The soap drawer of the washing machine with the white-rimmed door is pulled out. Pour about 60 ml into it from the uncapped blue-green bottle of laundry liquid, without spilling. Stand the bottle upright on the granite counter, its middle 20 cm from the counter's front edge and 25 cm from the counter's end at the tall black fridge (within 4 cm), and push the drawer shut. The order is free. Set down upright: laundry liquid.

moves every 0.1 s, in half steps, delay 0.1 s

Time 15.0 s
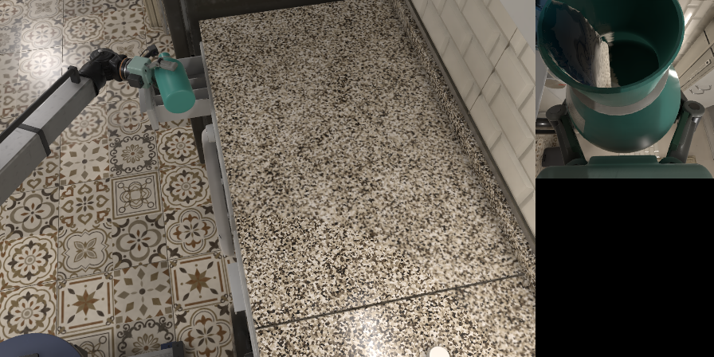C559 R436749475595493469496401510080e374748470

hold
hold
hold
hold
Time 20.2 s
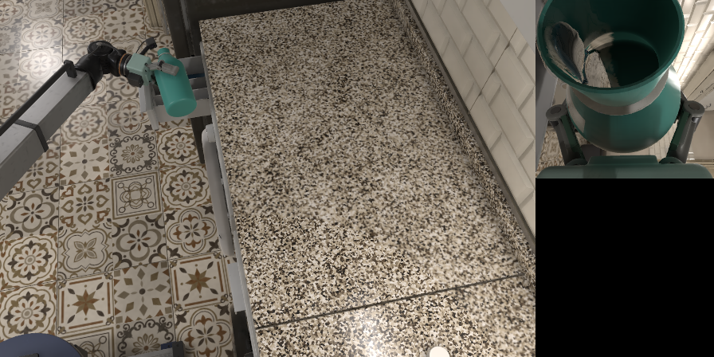C559 R436750475595509469505401486079e375741469

R503438500538500514500
R506432501539500516500
R511434502541500514500
R515438504541500514500
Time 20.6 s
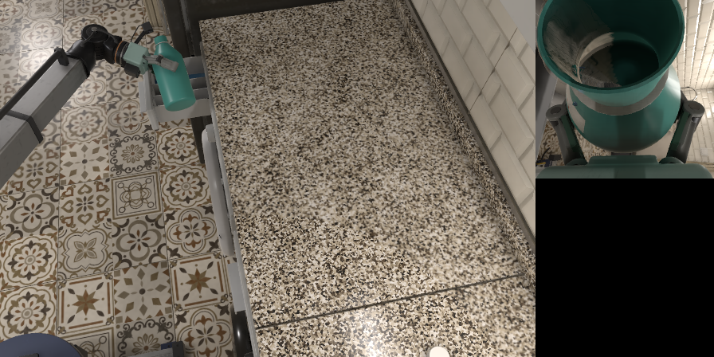C559 R436741475593524473513408464079e375725467

R524442505541500514500
R529448506541500514500
R536452505542500516500
R540456507544498515500
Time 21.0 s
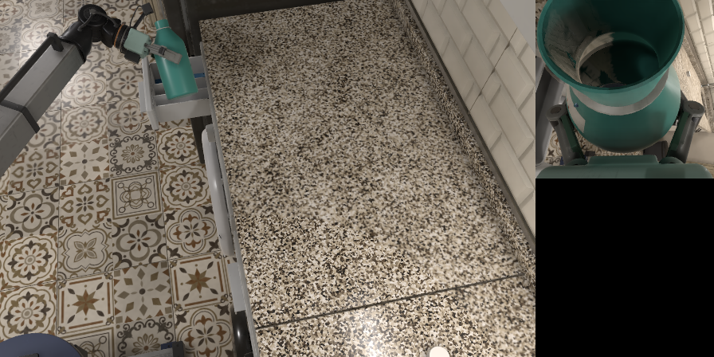C559 R440731476590539481521421442079e380709463

R549460508542496513500
R556466511541494514500
R564470512541492514500
R570474513542492516500
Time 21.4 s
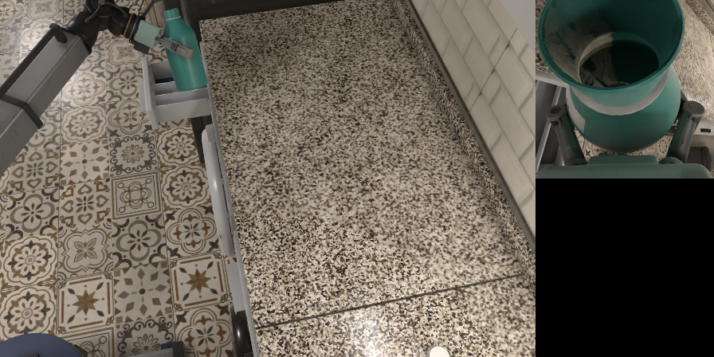C559 R448724477586550494529441425079e389697458

R577478512540492517500
R584482515540490517500
R592488516540490517500
R599492518540488517500
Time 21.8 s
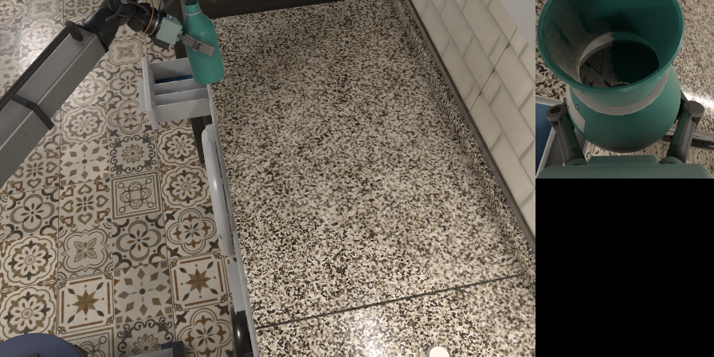C559 R461720480580558511538464414079e403690451

R607496519539488518500
R616500521536486518500
R621508521528486514500
R621516521520488510500
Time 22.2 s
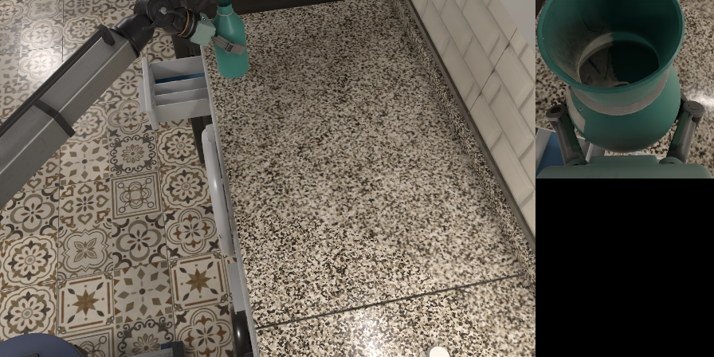C559 R479720483572562531546490412079e424687445

R612524519509490506500
R596530515
R571532512500496500500
R550532507
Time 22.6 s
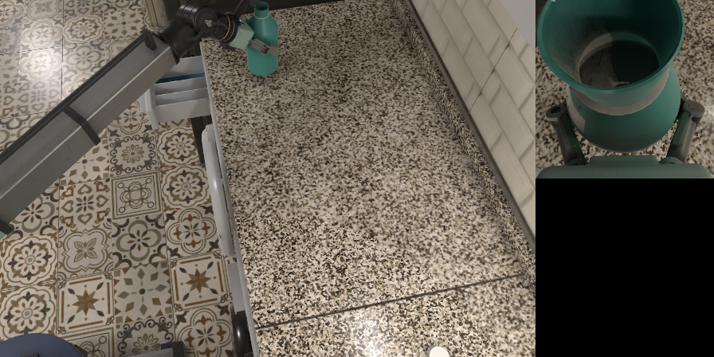C559 R499723487567562541552500415079e445690445

R531530504
R518524501
R510518500
R503512500
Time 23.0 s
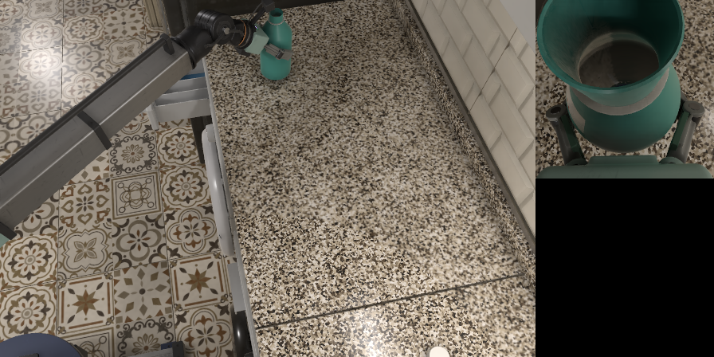C559 R506729488567562541553499415079e451695446

R500508500
R500504500
hold
hold
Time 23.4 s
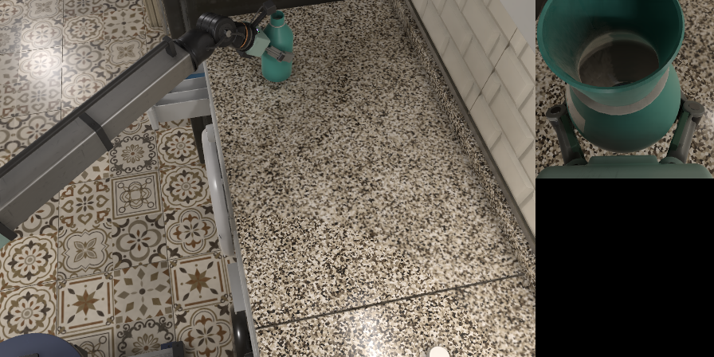C559 R506730488567562541553499415079e452697446

hold
hold
R500502500500500500517
hold
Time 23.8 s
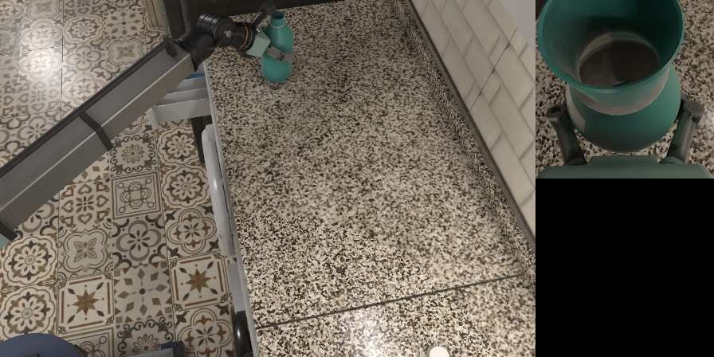C559 R506730488567562541553500415079e452697446

hold
hold
hold
hold
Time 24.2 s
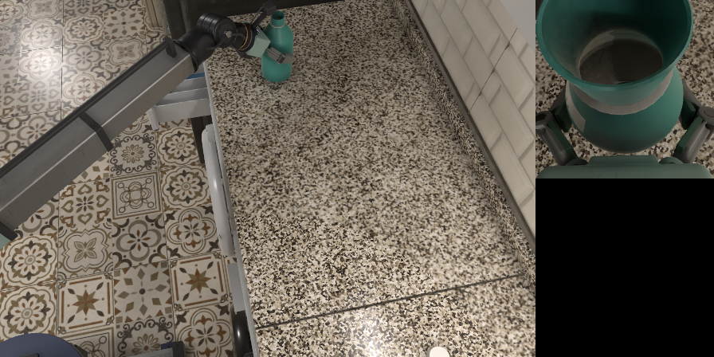C559 R506731488567562541553500415096e452697446

hold
R484498492
R464498482
R432498469
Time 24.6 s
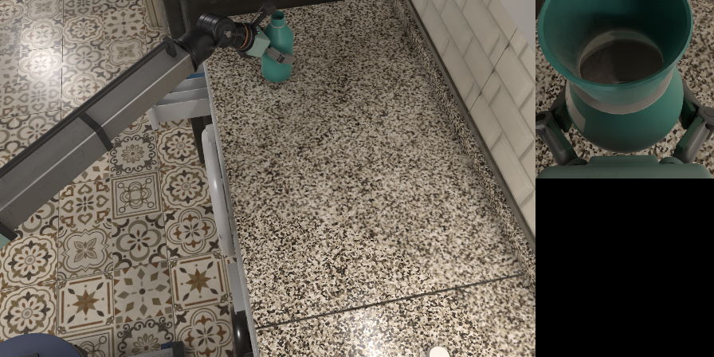C559 R506731488567562541553500415096e452697446

R406498461
R386500461
R375502467
R374506475
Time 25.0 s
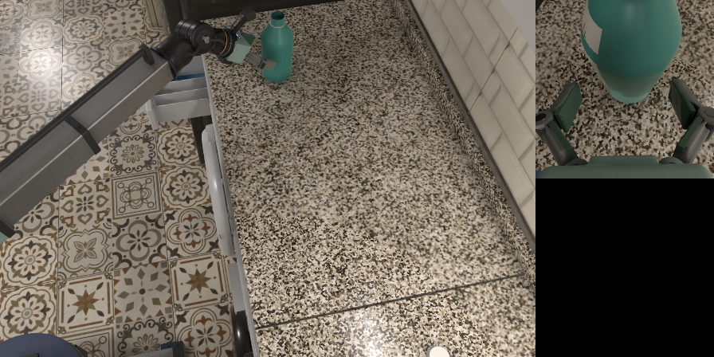C559 R492730482567562541553500415096e438697439

R373510481501502502500
R373512488500504503500
R371516492500506503500
R373518498498506501500
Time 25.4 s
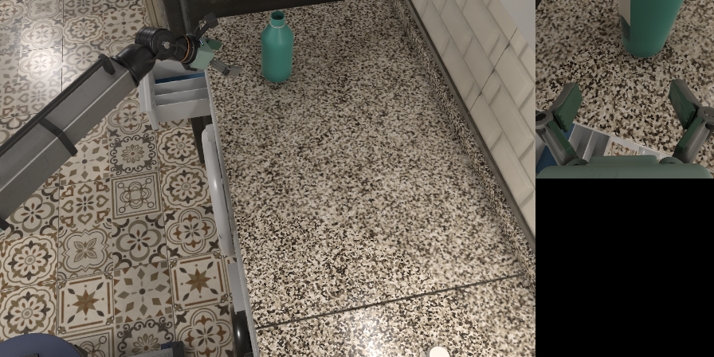C559 R470732478567562541552500415096e417698434

R373522501498506501500
R374524505500508503500
R375526507498510504500
R376530511498512504500
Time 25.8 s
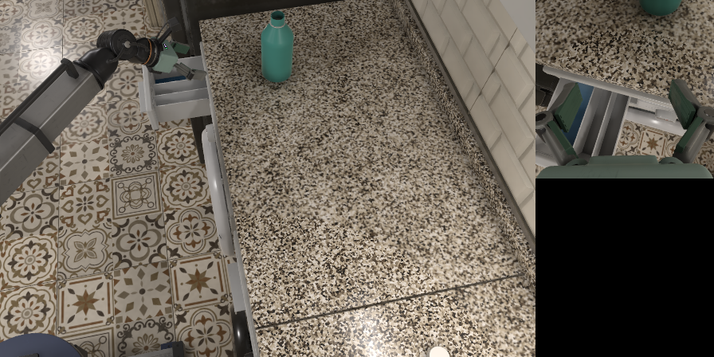C559 R448735477568563538549500413096e397700434

R377534513498512504500
R378540514498512504500
R381546515498512504500
R383552518498514504500
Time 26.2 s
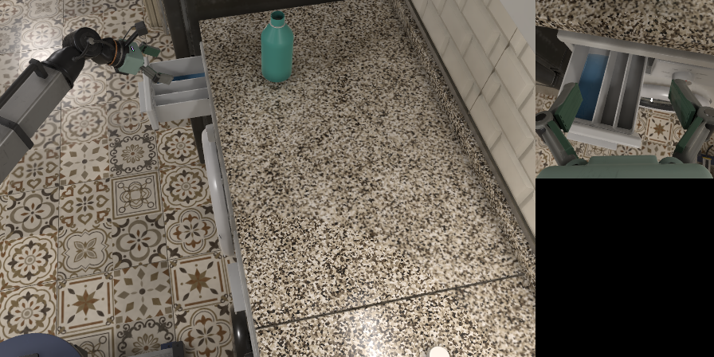C559 R426741479569565532542500409096e377704438

R387556520498516507500
R392566523498518507500
R401576525498518507500
R416590525498518507500
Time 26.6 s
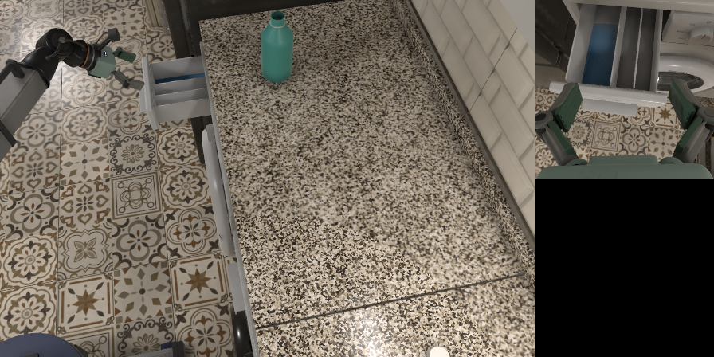C559 R406750482570567525534500406096e360712444

R432602523498518507500
R460600520499514506500
R486590515499510506500
R504568509500506503500
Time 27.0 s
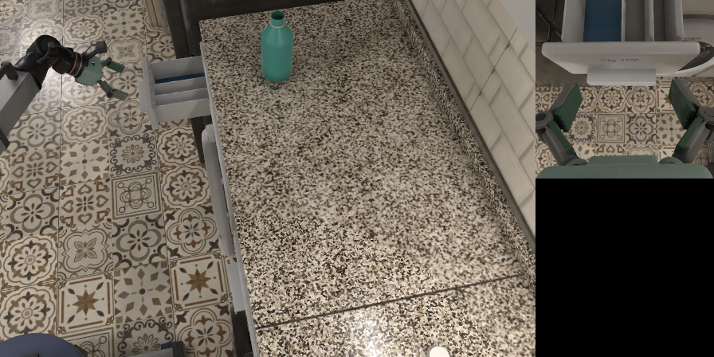C559 R394767486570570517524500403096e349725452

R512548506
R510528503
hold
hold
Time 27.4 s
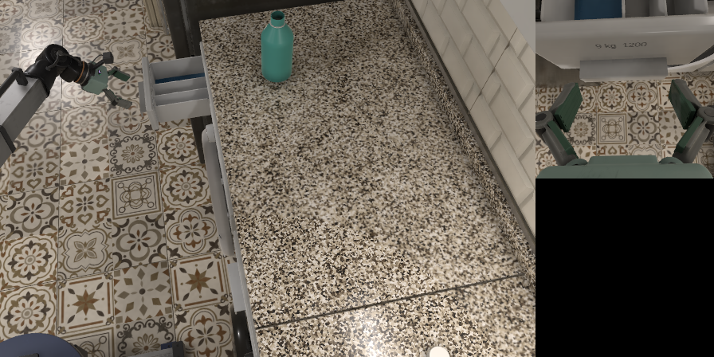C559 R395777487569570515521500402096e350733455

hold
R515500504
R530500507
R547500510
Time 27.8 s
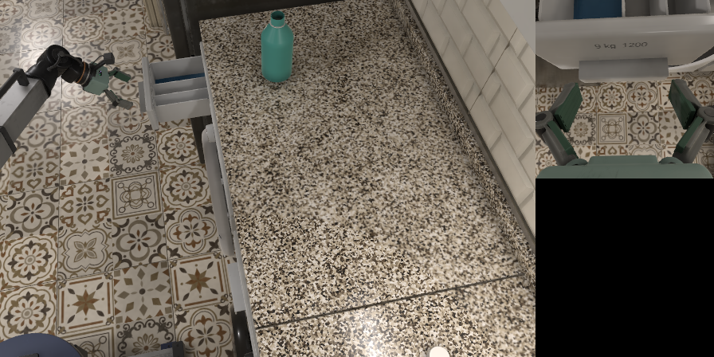C559 R395777488569571515521500402096e351733455

R553500510
R557500512
R560500513
R571500514
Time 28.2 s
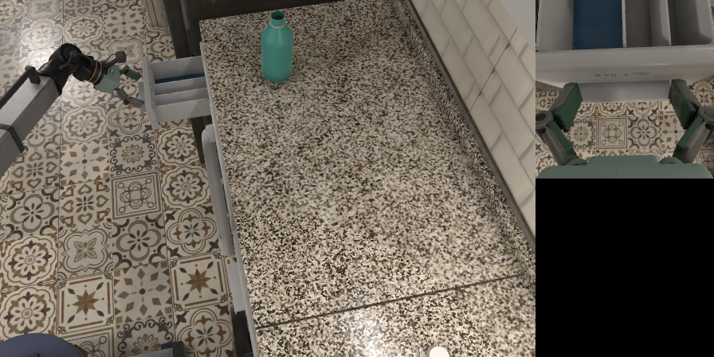C559 R404777489569571515521500402096e358733457

R578500517
R583500517
R583500517
R583500517
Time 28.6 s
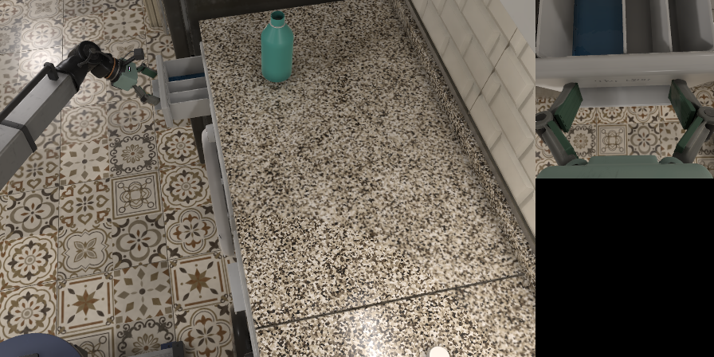C559 R416777492569571515521500402096e370733460

R585500516
R583500517
R582500516
R576500515
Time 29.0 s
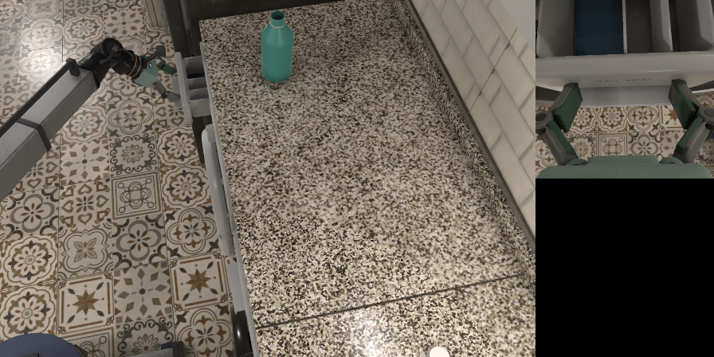C559 R431777495569571515521500402096e383733464

R570500513
R556500511
R546500508
R535500506
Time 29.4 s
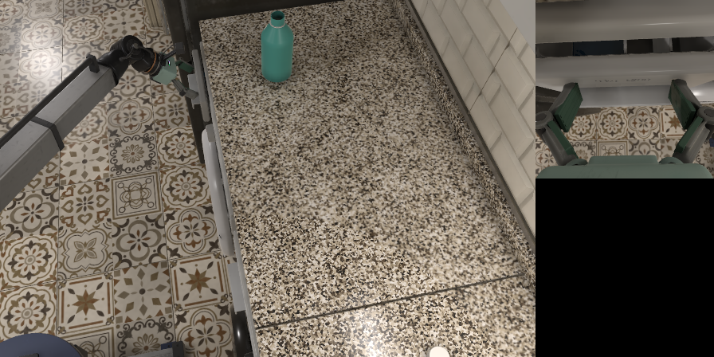C559 R443777498569571515521500402096e394734467

R526500505
R518500504
R514500502
R512500503
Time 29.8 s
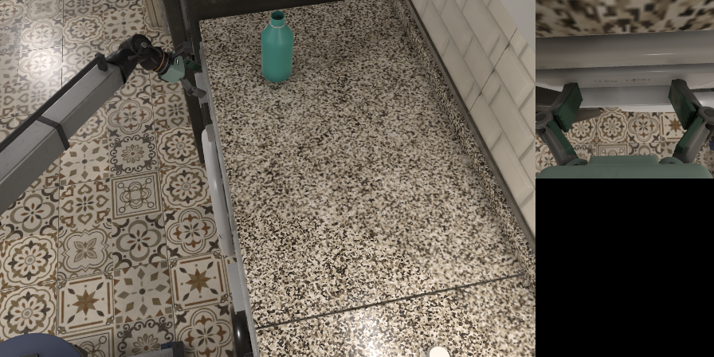C559 R447777499569571515521500402096e398734468

hold
hold
hold
hold
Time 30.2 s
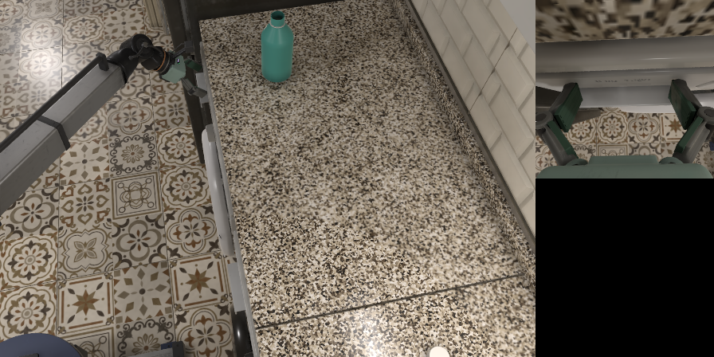C559 R448777499569571515521500402096e399734468

R510502503
R512502503
R515502504
R518502504
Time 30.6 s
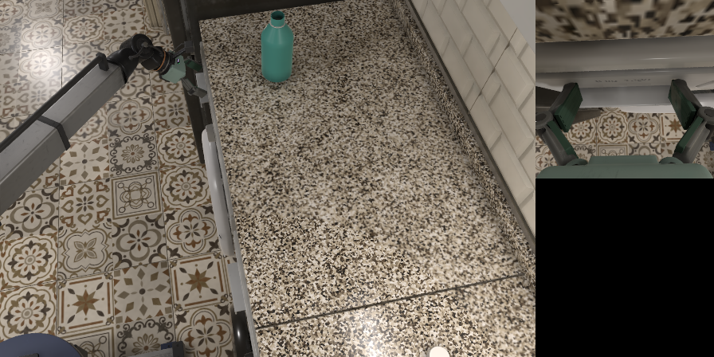C559 R448777499569571515521500402096e399734468

R521502504
R524502505
R501502502500500500500
hold
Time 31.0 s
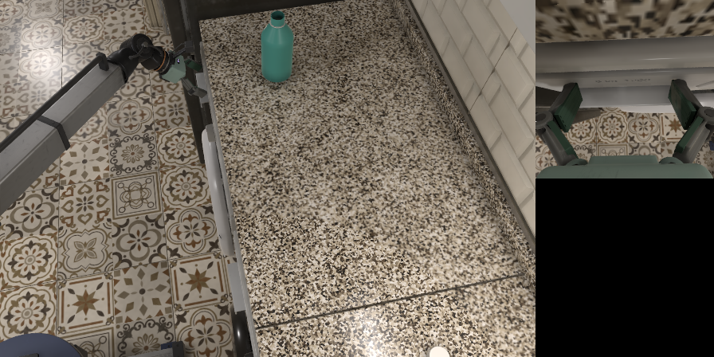C559 R448777499569571515521500402096e399734468

hold
R504502499
hold
hold
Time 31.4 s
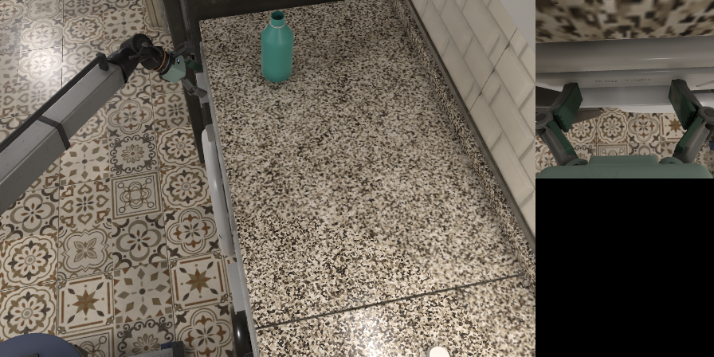C559 R448777499569571515521500402096e399733468

R486498495
R463494490
R429482486
R406470481
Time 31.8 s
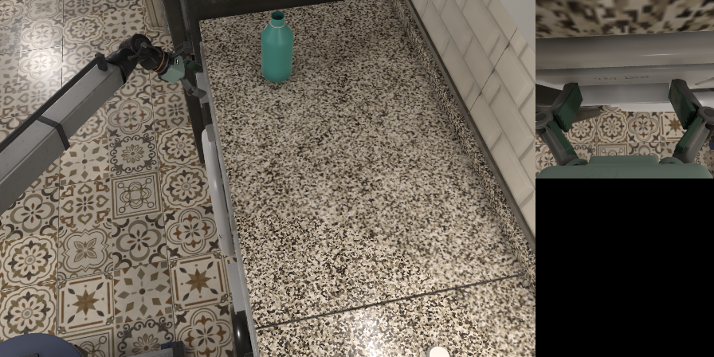C559 R446777498569571515521500402096e397733467

R397456480
R402448479
R418450484
R438458487
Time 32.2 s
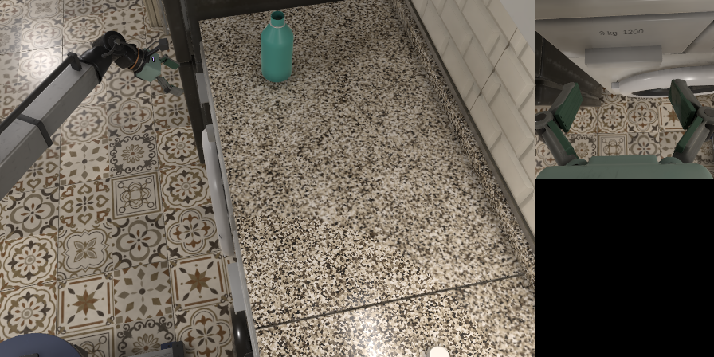C559 R430770495569571515521500402096e382727463

R464476492
R485488496
hold
hold
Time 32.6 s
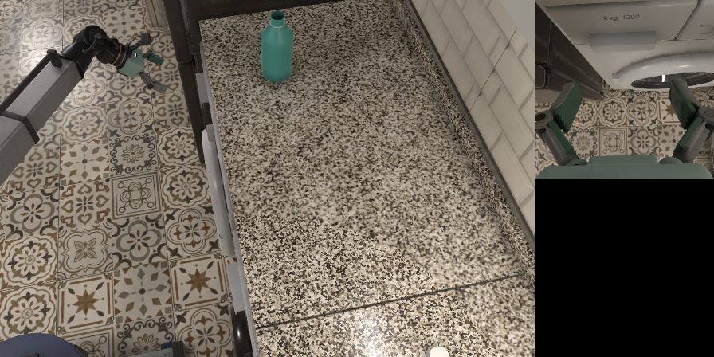C559 R422765493569571515521500402096e374722461

hold
hold
hold
hold
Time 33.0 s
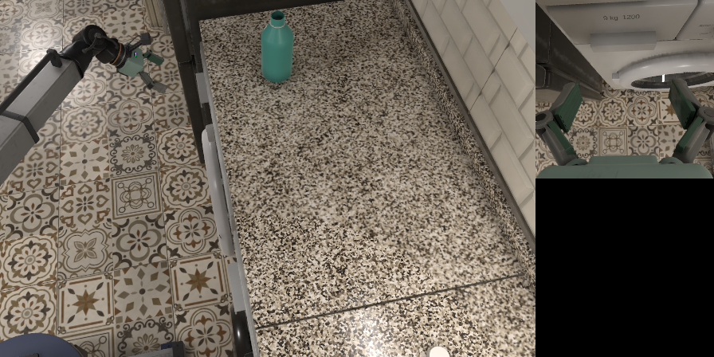C559 R422765493569571515521500402096e374722461

hold
hold
hold
hold
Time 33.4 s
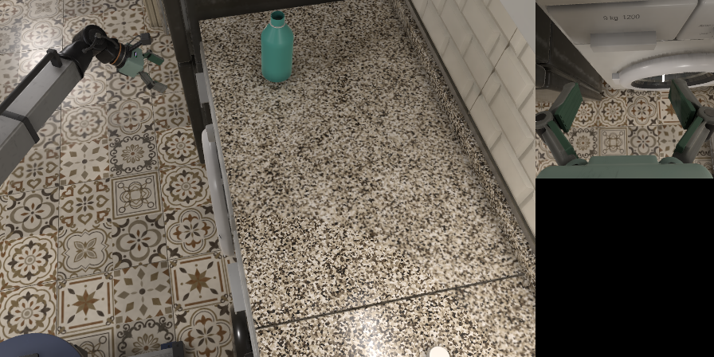C559 R422765493569571515521500402096e374722461

hold
hold
hold
hold
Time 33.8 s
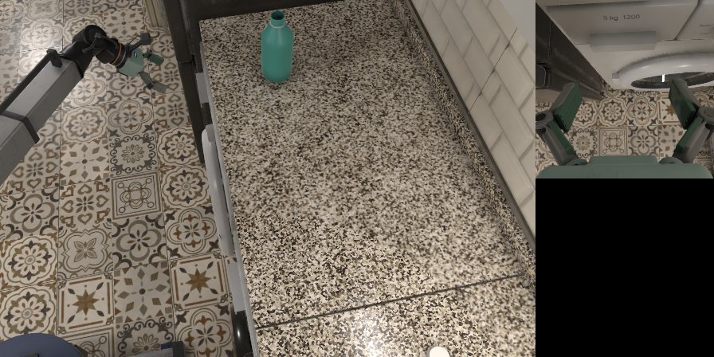C559 R422765493569571515521500402096e374722461

hold
hold
hold
hold
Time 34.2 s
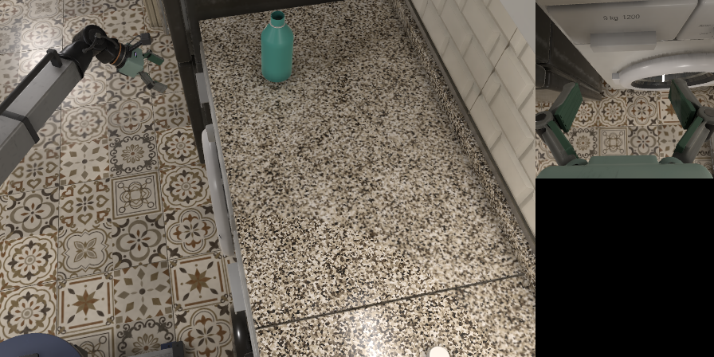C559 R422765493569571515521500402096e374722461

done
